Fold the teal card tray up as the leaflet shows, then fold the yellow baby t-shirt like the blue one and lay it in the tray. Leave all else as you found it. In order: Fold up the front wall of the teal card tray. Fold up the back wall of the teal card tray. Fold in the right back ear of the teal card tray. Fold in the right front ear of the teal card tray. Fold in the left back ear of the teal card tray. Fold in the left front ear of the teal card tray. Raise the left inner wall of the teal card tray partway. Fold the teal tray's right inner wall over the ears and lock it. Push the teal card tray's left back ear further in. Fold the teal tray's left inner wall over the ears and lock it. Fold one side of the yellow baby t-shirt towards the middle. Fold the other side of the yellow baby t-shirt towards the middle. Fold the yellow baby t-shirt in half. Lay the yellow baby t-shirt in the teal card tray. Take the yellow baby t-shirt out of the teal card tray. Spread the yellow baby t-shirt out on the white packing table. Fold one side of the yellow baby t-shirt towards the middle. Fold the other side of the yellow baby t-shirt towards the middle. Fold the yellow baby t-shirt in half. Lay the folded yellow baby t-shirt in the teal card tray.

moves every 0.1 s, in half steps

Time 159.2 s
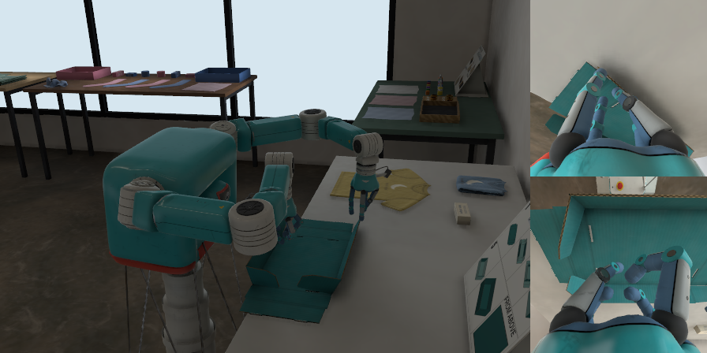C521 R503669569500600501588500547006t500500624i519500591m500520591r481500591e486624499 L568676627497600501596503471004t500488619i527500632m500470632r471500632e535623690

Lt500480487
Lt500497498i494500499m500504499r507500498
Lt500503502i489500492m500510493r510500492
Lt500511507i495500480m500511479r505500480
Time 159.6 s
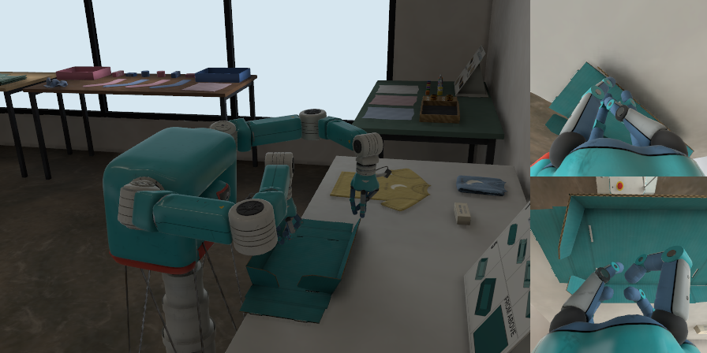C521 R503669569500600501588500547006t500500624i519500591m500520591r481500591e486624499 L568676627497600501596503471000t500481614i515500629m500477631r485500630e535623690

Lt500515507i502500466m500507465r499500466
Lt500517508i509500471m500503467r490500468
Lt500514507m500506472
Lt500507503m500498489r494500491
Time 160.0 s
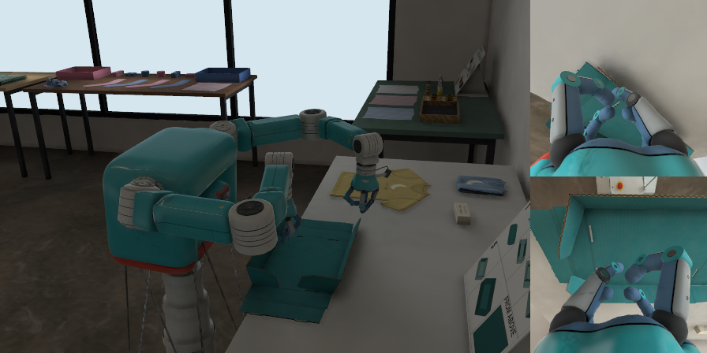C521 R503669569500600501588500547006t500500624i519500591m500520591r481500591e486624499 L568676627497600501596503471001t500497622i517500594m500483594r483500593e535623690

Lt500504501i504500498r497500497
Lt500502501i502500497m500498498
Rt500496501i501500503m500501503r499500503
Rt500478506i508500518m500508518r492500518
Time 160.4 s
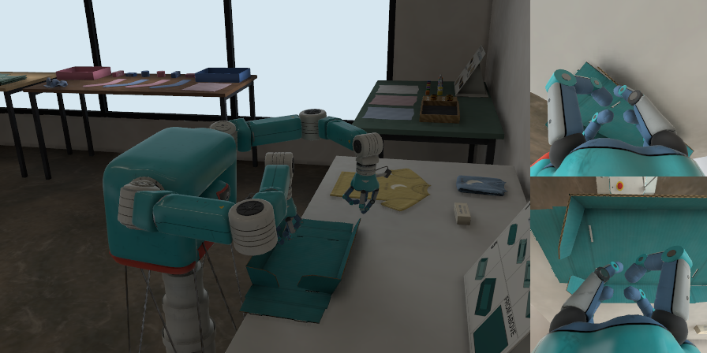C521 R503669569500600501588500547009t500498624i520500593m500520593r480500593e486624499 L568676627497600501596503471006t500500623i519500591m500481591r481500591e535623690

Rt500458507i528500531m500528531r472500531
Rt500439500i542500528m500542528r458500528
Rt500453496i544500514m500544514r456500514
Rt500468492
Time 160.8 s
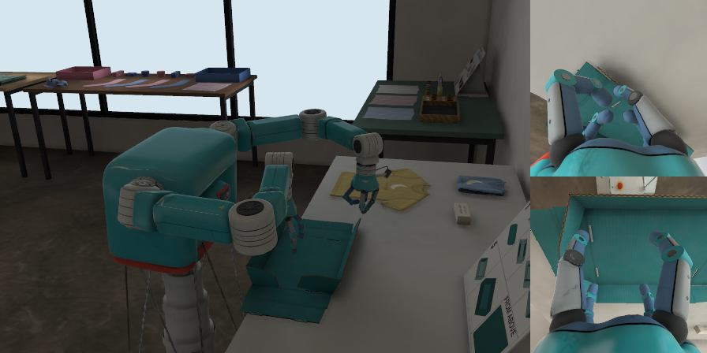C521 R503669569500600501588500547114t500437627i565500625m500565624r435500625e486624499 L568676627497600501596503471006t500500623i519500591m500481591r481500591e535623690

Ri514500498r486500498
Rr496500499
hold
R499502502m500501500 L500500500
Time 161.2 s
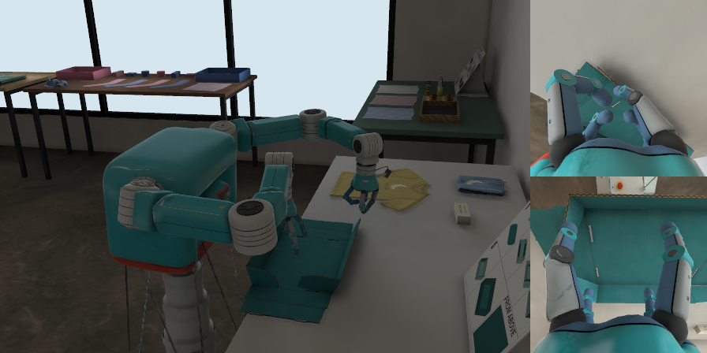C521 R503669569500600501588500547126t500427623i573500623m500572623r427500623e486624499 L568676627497600501596503471006t500500623i519500591m500481591r481500591e535623690

R500508508 L502504500
R501518514 L504510499500498498500
R501526518 L506514499
R501532518498502500500 L506518499500498498500
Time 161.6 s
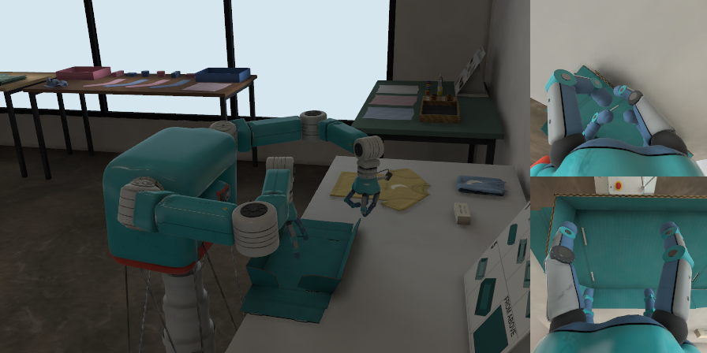C521 R504673572500600500588500547126t500427623i573500623m500573623r427500623e487627501 L570679627498600501596502472006t500500623i519500591m500481591r481500591e535625690

R500536516 L504520499497498497500
R501538512 L502522500
R500538508 L500522500
R499538504 L496520501500498498500
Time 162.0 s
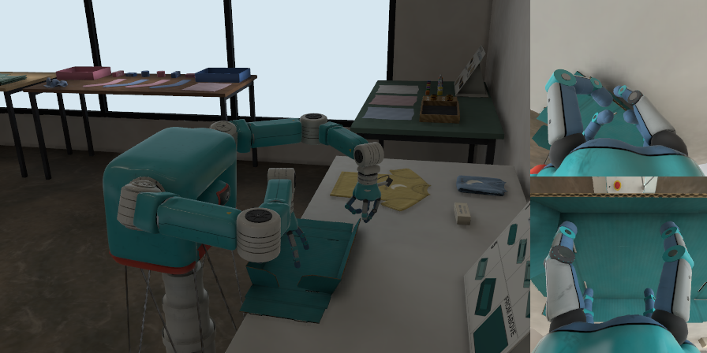C521 R504683575500600500589501546126t500427623i573500623m500573623r427500623e489632504 L571685627499600500596501473006t500500623i519500591m500481591r481500591e535627690

R497538505 L488518503
R497534505 L487514505500498498500
R497526503 L487508505500498500500
R498516500 L491502504500498500500
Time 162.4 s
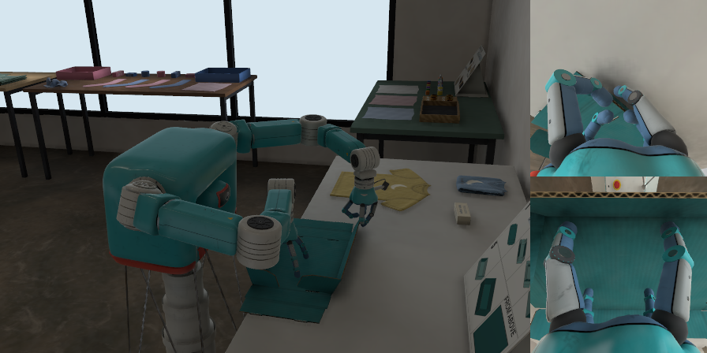C521 R504690575500600499589501546126t500427623i573500623m500573623r427500623e489636505 L568688627500600500597500474006t500500623i519500591m500481591r481500591e535629692

hold
hold
hold
R498500500
R498506500
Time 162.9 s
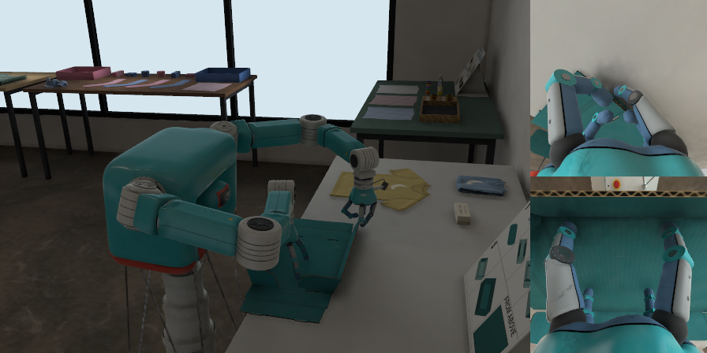C521 R504691575500600500589500546126t500427623i573500623m500573623r427500623e489637505 L568688628500600500597500475006t500500623i519500591m500481591r481500591e535629692

R498510500
R498512500
R498512500
R498510500
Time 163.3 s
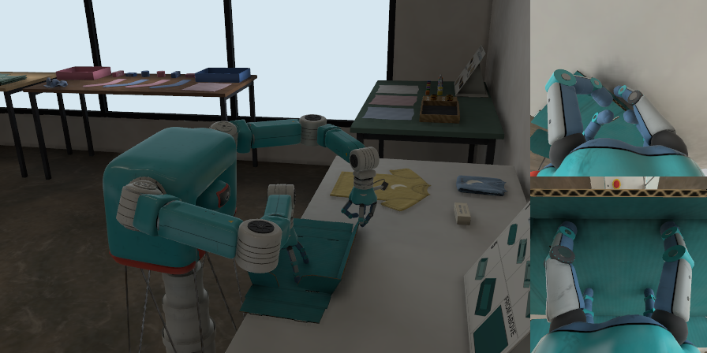C521 R504693575500600500589500546126t500427623i573500623m500573623r427500623e488639505 L568688628500600500597500475006t500500623i519500591m500481591r481500591e535629692

R498510500
R498512500
R498514500500500500500i499500501m500499500
Rt500501501
Rt500502501
hold
Ri498500501
hold
Rt500503501m500499501r502500501
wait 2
Rm500498501
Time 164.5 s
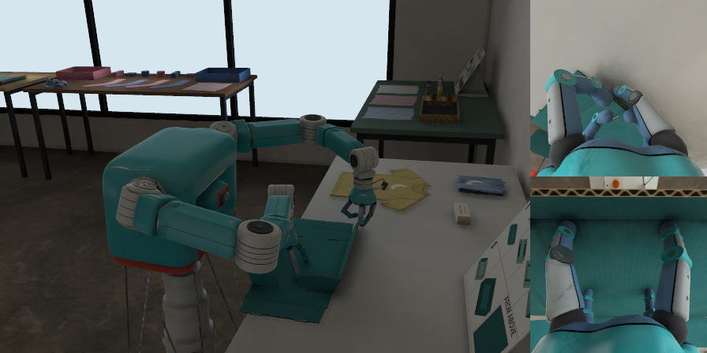C521 R504694575500600500589500546126t500426623i573500623m500573623r427500623e488639505 L568688628500600500597500475006t500500623i519500591m500481591r481500591e535629692

Rt500504502
Ri497500501r503500501
hold
L497496503500498500500
L489492507500496500500
Ri497500501 L480488509500492500500
Rt500505502 L469486510500488500500
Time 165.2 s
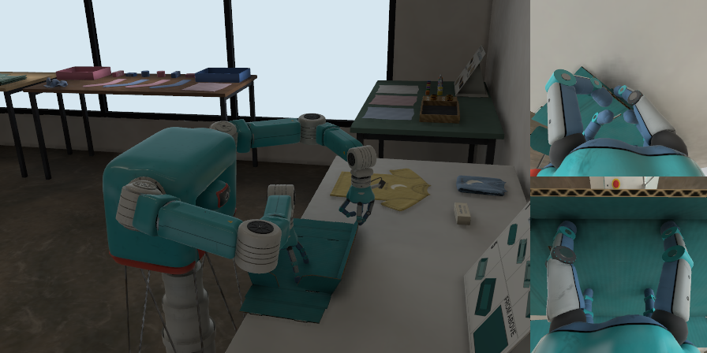C521 R504694575500600500589500546126t500426623i573500623m500573623r427500623e488639505 L566687628500600500597500477006t500500623i519500591m500481591r481500591e534628694

L463484509500484500500
Rr503500501 L460484506500482500500
L461486502500482500500
L460486498500482502500
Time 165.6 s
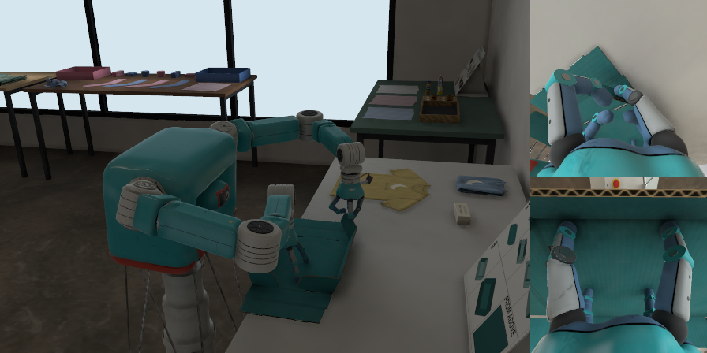C521 R504694575500600500589500546126t500426623i573500623m500573623r427500623e488639505 L558684630501600500600499490007t500501624i519500591m500481591r481500591e533626698

Rm500497501 L461486491500480502500
Rt500506502i496500502 L463486485500480500500t500499499
L467488477500480500500
L471488474500480500500
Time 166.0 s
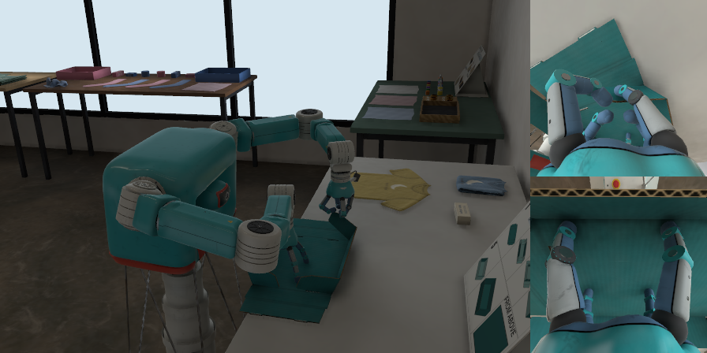C521 R504694575500600500589500546126t500427623i573500623m500573623r427500623e488639505 L550682627500600500600500505007t500501623i519500591m500481591r481500591e533625697

Rr504500502 L474488469500482500500t500498499
Rm500497501 L479490464500482500500
Rt500506502 L484492463500482500500e510492465
L490494461500482500500
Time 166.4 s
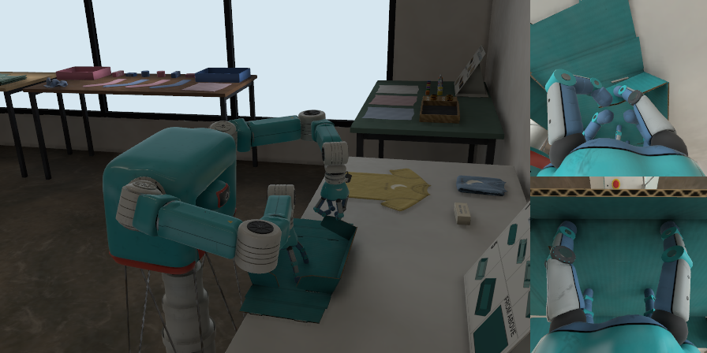C521 R504694575500600500589500546126t500427623i573500623m500573623r427500623e488639505 L545680620500600500598500518006t500500623i519500591m500481591r481500591e535624691

L496496460500484500500
Rm500497501 L500498459500486500500
Rt500506502 L501500463500488500500
Rt500507502 L503500472500492500500
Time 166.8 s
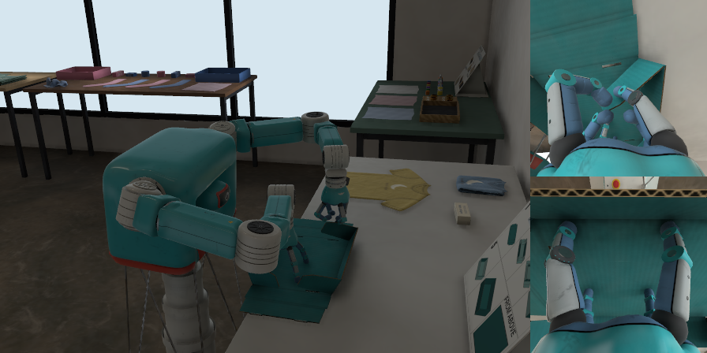C521 R504694575500600500589500546126t500427623i573500623m500573623r427500623e488639505 L545680611500600500595500530005t500499623i519500591m500481591r481500591e537624683

Ri495500501 L504500483500496500500
Lt500500501
Rm500497502r505500502
L500498500t500501500
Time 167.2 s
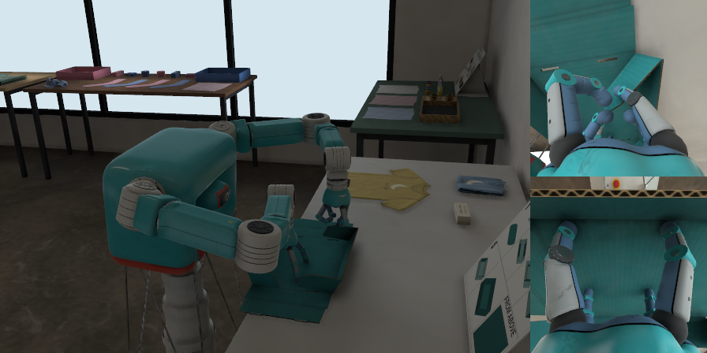C521 R504694575500600500589500546126t500427623i573500622m500573623r427500623e488639505 L545680609500600500595500532005t500499623i519500591m500481591r481500591e537625681

Rt500507503m500496502 Lt500501500
Ri495500503
hold
L502500500
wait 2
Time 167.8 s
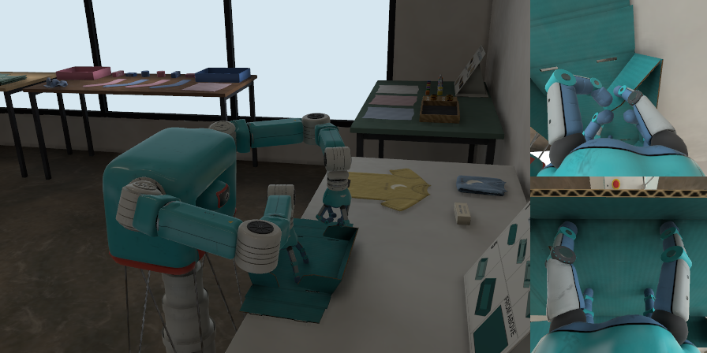C521 R504694575500600500589500546126t500427623i573500623m500573623r427500623e488639505 L546680609500600500595500531006t500500623i519500591m500481591r481500591e537625681

hold
L495496514500508500500
Rm500496501 L493494529500516500500t500501500
L494492543500524500500
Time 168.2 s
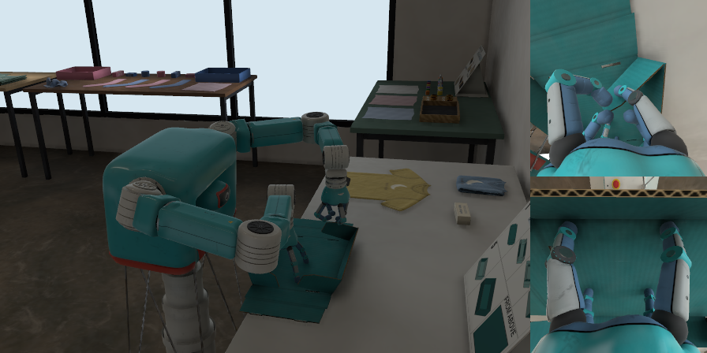C521 R504694575500600500589500546126t500427623i573500623m500573623r427500623e488639505 L545680613501600500597500524006t500500623i519500591m500481591r481500591e536625684

L498492550500532500500
L505496552500536502500t500499500
Ri495500501 L511498551500536502500t500499500
L515498550500536500500
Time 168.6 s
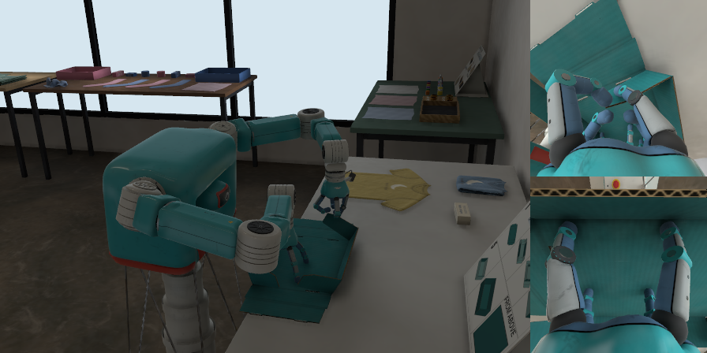C521 R504694576500600500589500546126t500427623i573500623m500573623r427500623e488639505 L546679624500600500600500498006t500500623i519500591m500481591r481500591e534624694

L514498548500536500500
Rm500496502r505500502 L513498542500536500500
Ri495500502 L511498536500536500500
L509498527500536502500
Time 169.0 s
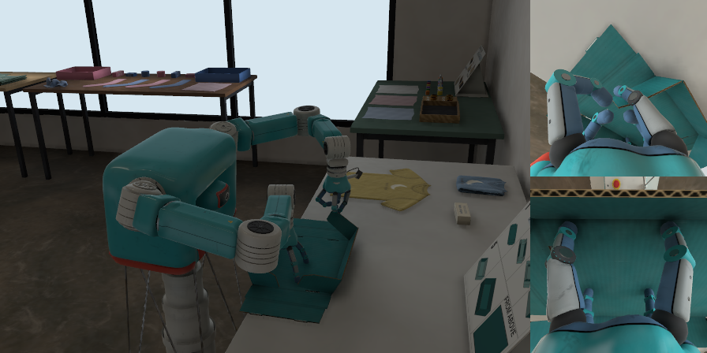C521 R504694576500600500589500546126t500427623i573500623m500573623r427500623e488639505 L548679632501600500597499474006t500500623i519500591m500481591r481500591e531623702

Rt500507502 L503496520500536502500
L498496517499536502500
L494494518499536502500
Ri495500503 L492494518499536502500
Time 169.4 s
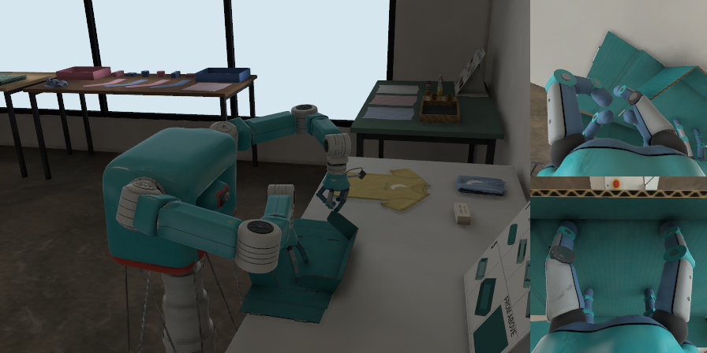C521 R504694576500600500589500546126t500427623i573500623m500573623r427500623e488639505 L548679636499600500586501449006t500500623i519500591m500481591r481500591e529623706

L488492517500536502500
Rm500495502 L484492518500536502500
L484492517500536502500
L482492517499536502500
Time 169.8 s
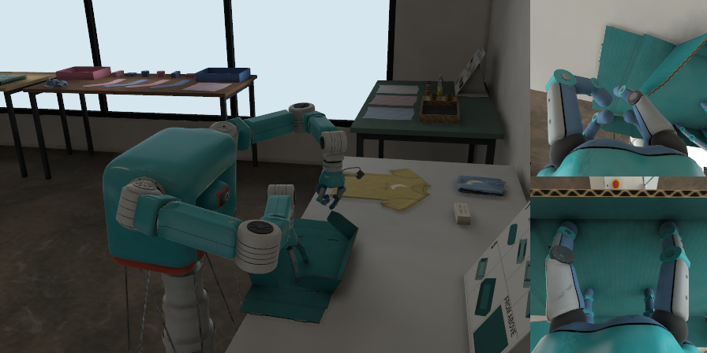C521 R504694575500600500589500546126t500427623i573500624m500573623r427500623e488639505 L545677639498600500569502428006t500500623i519500591m500481591r481500591e527622709

L479492516499536502500
Rr506500502 L477492514499536502500
L478494512500534502500
Ri495500501r506500501 L478496510500534502500
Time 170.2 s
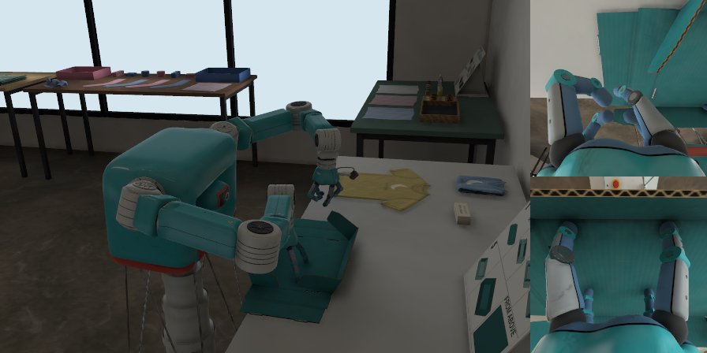C521 R504694575500600500589500546126t500427623i573500624m500573623r427500623e488639505 L540676643496600501545502411006t500500623i519500591m500481591r481500591e525621713

L478496510499536504500
Rt500507503 L478496510499536504500e492494510
Rr505500502 L477498508497536505500e492492510
L476498504498534507500
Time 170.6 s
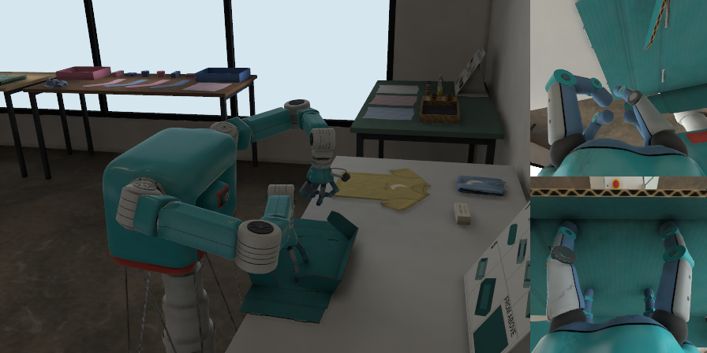C521 R504694576500600500589500546126t500427623i573500623m500573623r428500623e488639505 L536676644494600501522502403006t500500623i519500591m500481591r481500591e524620715

L476498504498534507500
Rr504500502 L474498504496536507500
L472498505496536507500
Rr504500502 L472498503498534507500
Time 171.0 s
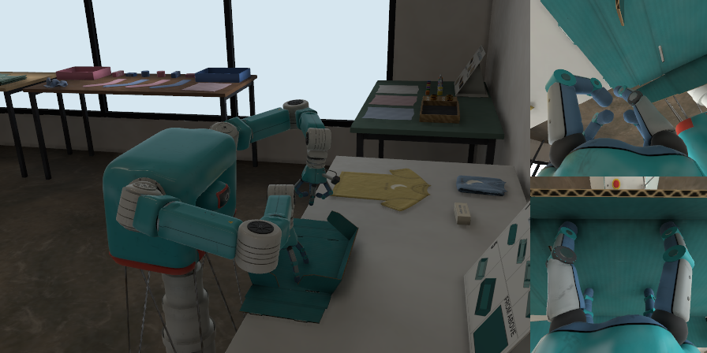C521 R504694576500600500589500546126t500427623i573500623m500573623r428500623e488639505 L529676645489599501493500400006t500500623i519500591m500481591r481500591e523621716

Ri495500502 L472498503498534507500
Rt500507502 L472500503496536509500
L470500503496536509500
Rr503500502 L469500501498534507500
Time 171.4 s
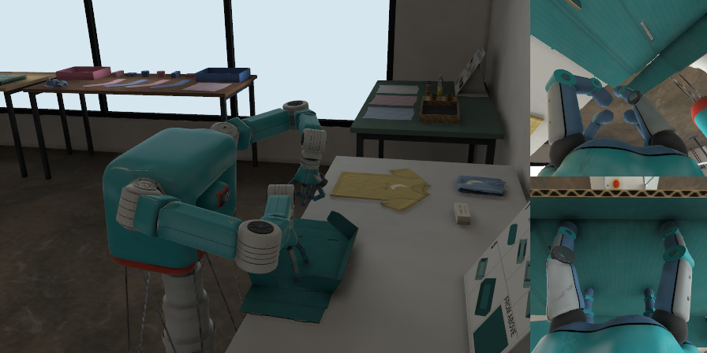C521 R504694576500600500589500546126t500427623i573500623m500573623r428500623e488639505 L523676646484599502467497406006t500500623i519500591m500481591r481500591e523622717

L469500501498534507500
L469500501496536507500
Rm500496501 L472498503496534507500
L472498503498534507500
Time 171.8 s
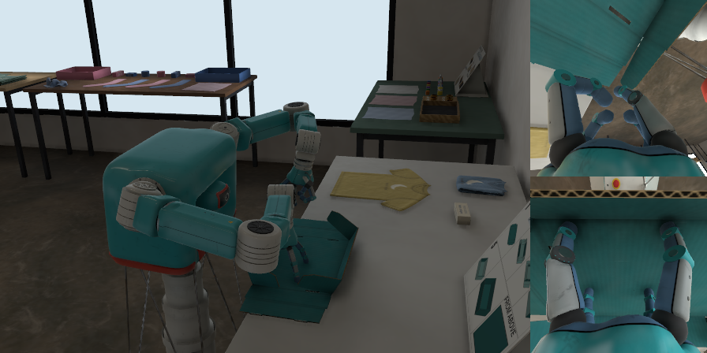C521 R504694576500600500589500546126t500427623i573500623m500572623r428500624e488639505 L516676646480598505444492418006t500500623i519500591m500481591r481500591e523623716

L471500501498536507500
Rr503500500 L471500501496536507500
L472500503494534508500
L470502503494534508500e500502502
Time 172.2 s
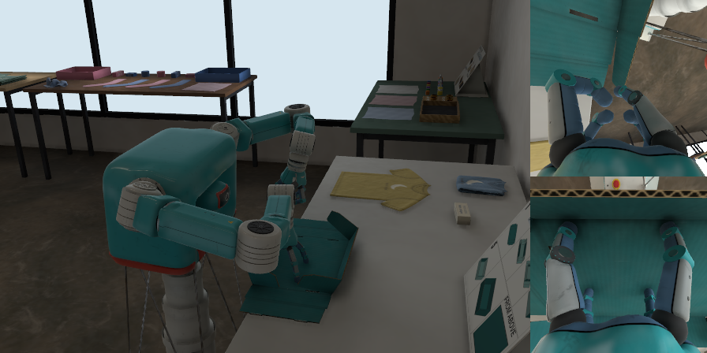C521 R504694576500600500589500546126t500427623i573500623m500573623r428500623e488639505 L510677647476597507425486436006t500500623i519500591m500481591r481500591e524624715

Ri495500503m500496502 L468502502492534508500e500502500
L467502500492534508500e502504500
L468504502492534508500
Ri495500502 L471506501492534508500
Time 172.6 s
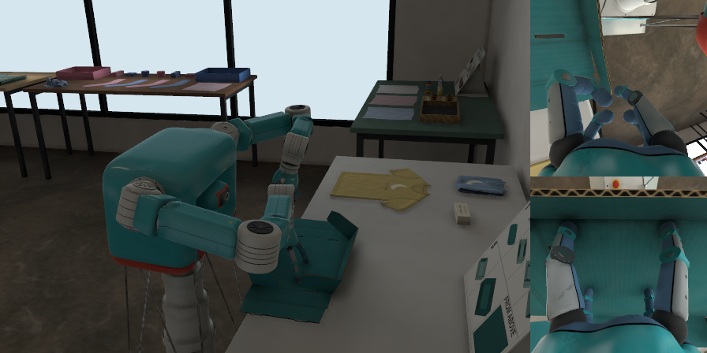C521 R504694576500600500589500546126t500427623i573500624m500573623r428500623e488639505 L503678647473596508412479458006t500500623i519500591m500481591r481500591e524625715

Rr503500502 L477510500491534506500
L487520497491532506500
L497528497493530506500
L505534495495524503500
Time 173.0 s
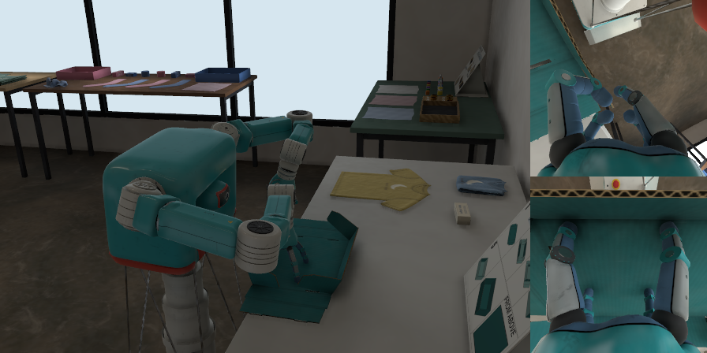C521 R504694576500600500589500546126t500427623i573500624m500573623r428500623e488639505 L500683647471595509406473481006t500500623i519500591m500481591r481500591e525630714

Ri495500501 L507532496496514501500
Rt500506502 L503520497498506500500
hold
Rr502500501
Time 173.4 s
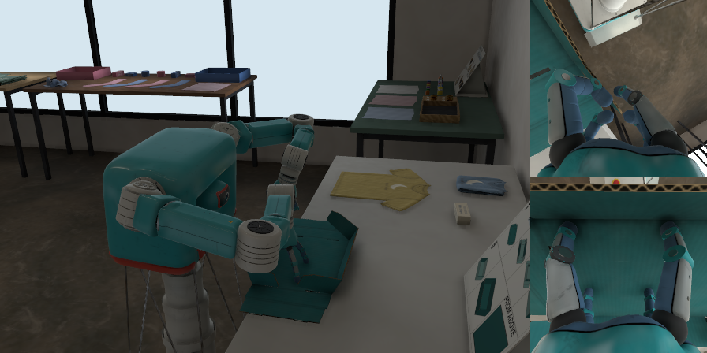C521 R504694576500600500589500546126t500427623i573500623m500573623r427500623e488639505 L501687646471595509405472486006t500500623i519500591m500481591r481500591e525633713

hold
L502498501
L509494502498504499500
L519492501495508495500
L529488499491516490500
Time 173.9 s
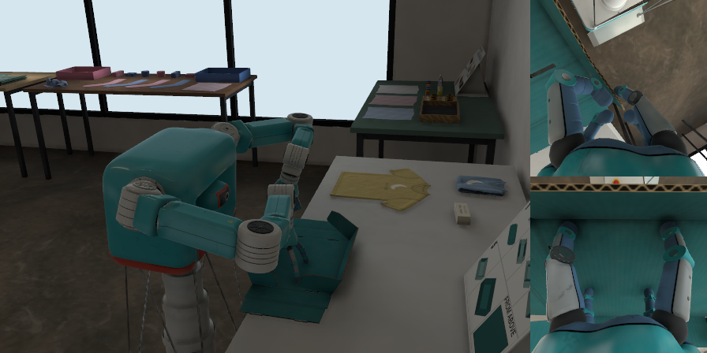C521 R504694576500600500589500546126t500427623i573500623m500573623r427500623e488639505 L503686646473596508404474489006t500500623i519500591m500481591r481500591e525632714

L536486495491524488500
L537488491491528488500
Rr502500500 L538490486489532488500
L535490485489534490500
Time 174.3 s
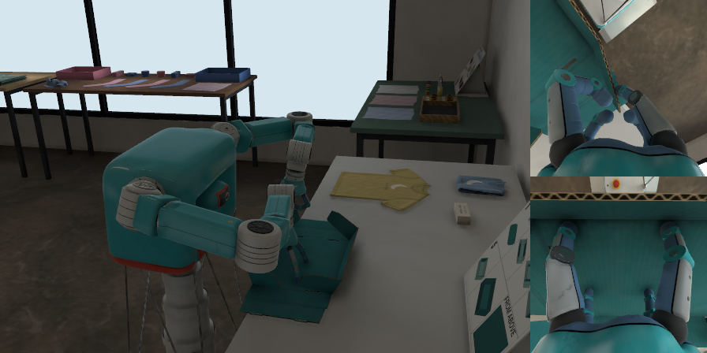C521 R504694576500600500589500546126t500427623i573500623m500573623r428500623e488639505 L512684644484599505402483514007t500501624i519500591m500481591r481500591e525631714

L531490482491534490500
L525492475493534489500t500499499
Ri495500503 L521492470493534489500
Rr502500501 L515492469494534491500t500498499
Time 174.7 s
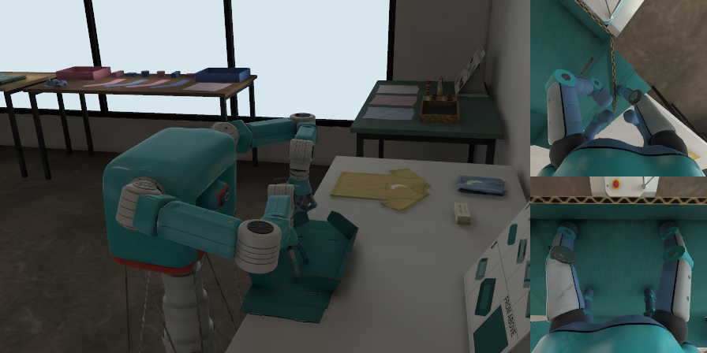C521 R504694576500600500589500546126t500427623i573500623m500573623r427500623e488639505 L517682639493600503408492539007t500501624i519500591m500481591r481500591e527631710

L511492468494534493500t500498499
L506492466495534495500
L501492465497534495500e517496463
Ri495500501 L496492466497536495500
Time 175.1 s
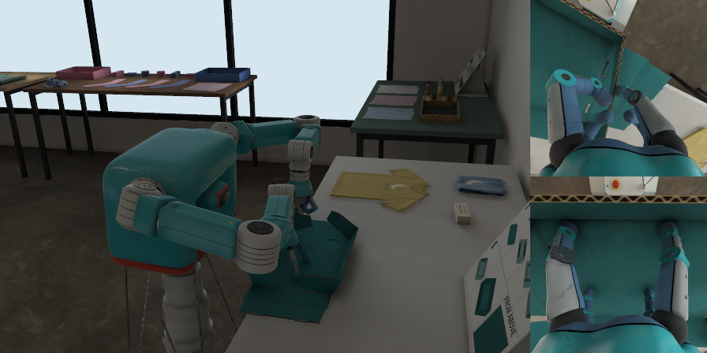C521 R504694576500600500589500546126t500427623i573500624m500573623r427500623e488639505 L518681631497600501421497561006t500500623i519500591m500481591r481500591e531631703

L494494467497536495500
Rt500507503i496500501 L490494468497536497500
L485496467500536498500
L480498468500534498500
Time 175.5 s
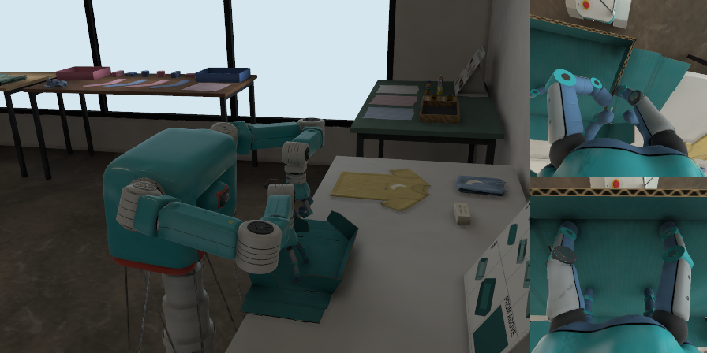C521 R504694576500600500589500546126t500427623i573500623m500573623r427500623e488639505 L516680624500600500441500580006t500500623i519500591m500481591r481500591e534632695

Rr502500502 L476500469498530499500
L477500475498524500500
L481500482500516500500
Rr502500501
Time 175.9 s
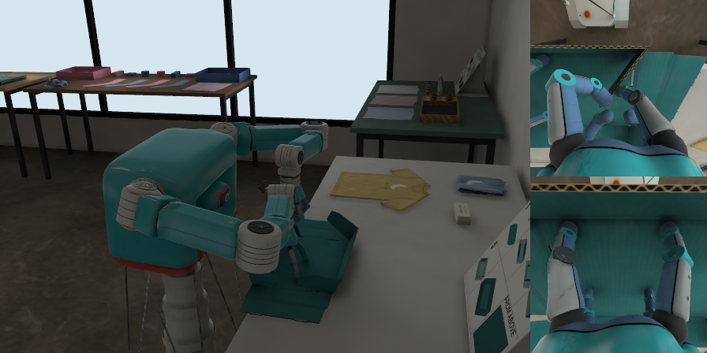C521 R504694576500600500589500546126t500428624i573500623m500573623r427500624e489639505 L512681619501600500454500589006t500500623i519500591m500481591r481500591e536633688

Rt500506502 L496498499500502500500
hold
Rr502500500 L500498500
L502498501
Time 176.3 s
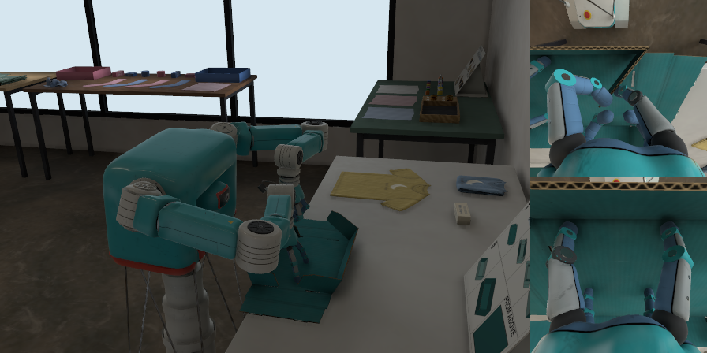C521 R504694576500600500589500546126t500427623i573500623m500573623r427500623e489639505 L511681619500600500454500589005t500499623i519500591m500481591r481500591e536633687

L508494508500496500500
Rt500505502 L516492521500494500500
L522490538500490500500
L523492552499486502500
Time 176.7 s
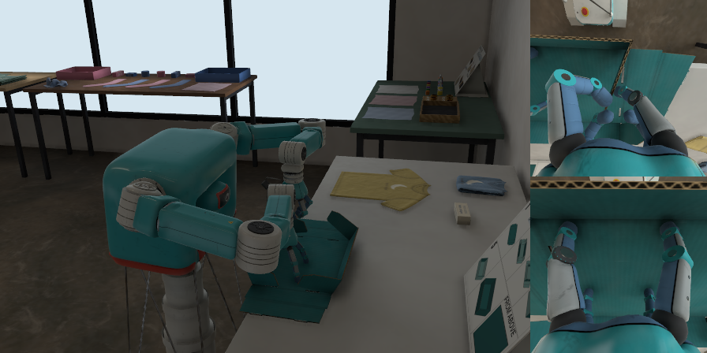C521 R504694576500600500589500546126t500427623i573500623m500573623r427500623e488639505 L515679625500600500449501586005t500499623i519500591m500481591r481500591e534632693

L517494560495486503500t500501500
L511498561492486502500
L510500564491486504500
Rm500497501 L514500563489486505500
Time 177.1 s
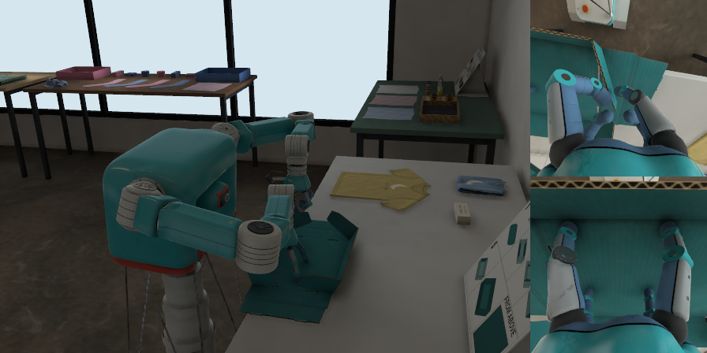C521 R504694576500600500589500546126t500427623i573500623m500573623r427500623e488639505 L518679639498600493440504580006t500500623i519500591m500481591r481500591e526630712

Rt500505501 L525504558487488505500
L535508549487490505500
Rt500504501 L546510542487490507500
L550512537487490507500
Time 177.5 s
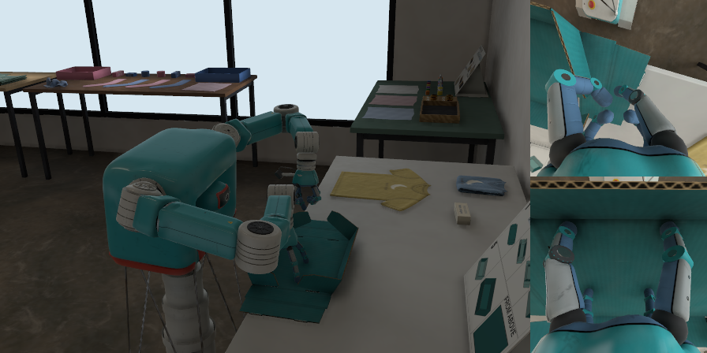C521 R504694576500600500589500546126t500427623i573500623m500573623r427500623e488639505 L526681649494598483434509574006t500500623i519500591m500481591r481500591e514627727

L553514532485490506500e467488531
Rt500505502 L556516527485490506500
L557518523485492506500
L558520516487494505500
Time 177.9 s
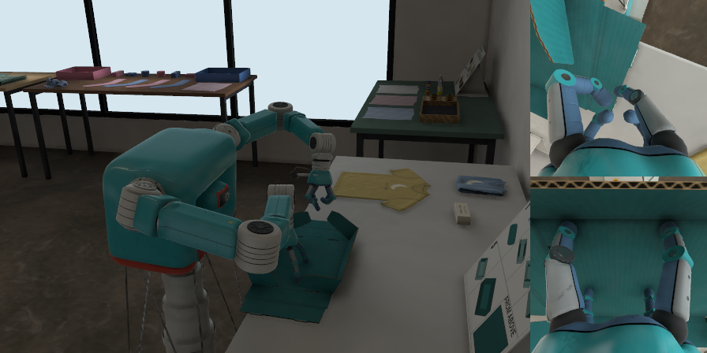C521 R504694576500600500589500546126t500427623i573500623m500573623r427500623e488639505 L538685654491596472429514569006t500500623i519500591m500481591r481500591e509626732

L556524511487496505500
L551530506485496506500
Ri496500502 L532530502
L512528499
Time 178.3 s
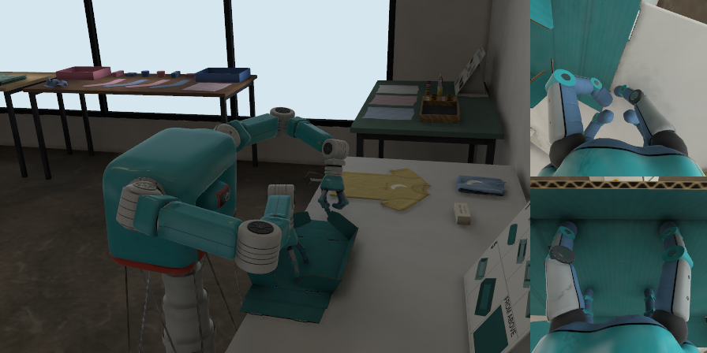C521 R504694576500600500589500546126t500427623i573500623m500573623r427500623e488639505 L547691655489593464427517566006t500500623i519500591m500481591r481500591e510631732

L503516497
Rt500506503
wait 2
Rt500506502r503500501
R498512499500500498500
